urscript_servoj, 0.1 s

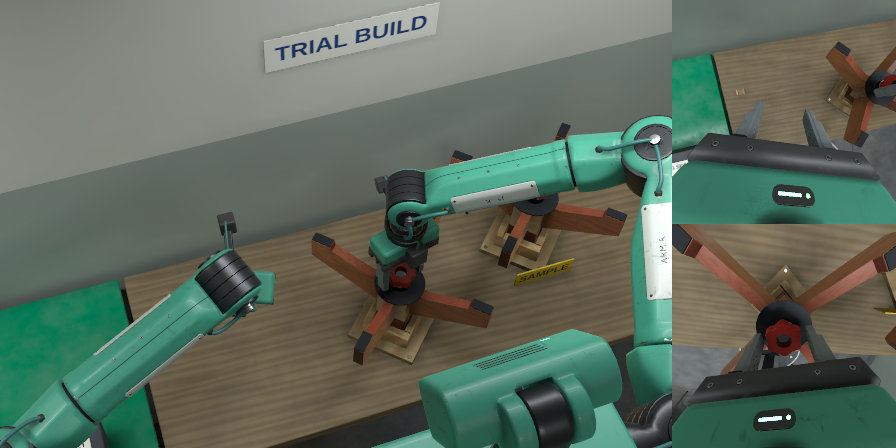R joints 105 26 -117 101 -78 69 56, 564 -90 975, -2 -1 -100, 24 -97 0, 62. L joints 73 52 -67 125 -115 85 47, 559 188 1071, 46 -17 -87, -37 -93 -2, 58. Torso joints 671. Base. Camera -244 327 2368, 55 -20 -81, -32 -95 2
servoj([1.8395, 0.4458, -2.0391, 1.7616, -1.3695, 1.2006, 0.9712]) # right
rq_move(110) # right
servoj([1.2823, 0.9123, -1.1612, 2.1884, -2.0075, 1.4775, 0.8158]) # left
rq_move(120) # left
set_torso([0.671])
set_base([0.000, 0.000, 0.0000])

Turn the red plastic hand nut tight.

servoj([1.8185, 0.4580, -2.0112, 1.7628, -1.3882, 1.2197, 0.4855]) # right
set_base([0.000, 0.000, 0.0001])
